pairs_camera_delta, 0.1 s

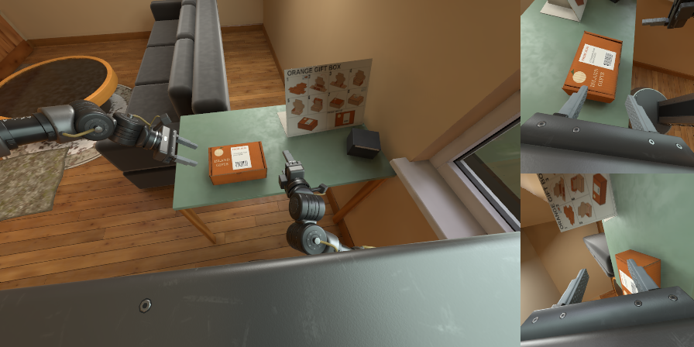R 90 -37 659, -15 -61 78, 6 78 62, 70. L -238 -68 666, 70 28 66, 17 84 -52, 68. Base. Head -6 58. Camera 709, 0 -53 -85

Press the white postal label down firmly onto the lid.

R: position x=+0 y=+0 z=+0 | L: position x=-36 y=-1 z=-14 rotation rx=+0.0 ry=+0.3 rz=+0.4 | base forward=+0 left=+0 turn_left=+0.0
